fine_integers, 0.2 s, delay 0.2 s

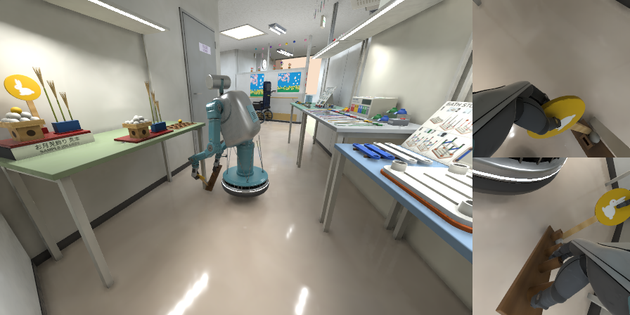R 392 -146 204, 28 -45 -85, 10 89 -44, 75, tips 15 2 125, 21 93 127, 4 90 127. L 426 187 261, 3 -71 -71, -7 -71 70, 4, tips 14 -37 124, 21 -55 125, 3 -57 125. Base. Camera -451 1457 1036, 33 -87 -37, -94 -34 -1
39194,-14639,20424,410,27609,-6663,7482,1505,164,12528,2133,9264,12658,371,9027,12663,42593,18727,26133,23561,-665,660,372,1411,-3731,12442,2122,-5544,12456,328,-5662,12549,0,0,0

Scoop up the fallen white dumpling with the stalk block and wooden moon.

38405,-14480,20422,589,27208,-6416,5989,1643,3064,12423,1924,7932,12743,546,7449,12398,41521,18266,26724,23706,-1135,1251,0,1585,-5926,11540,2041,-4449,12029,399,-4915,12251,-20,11,0
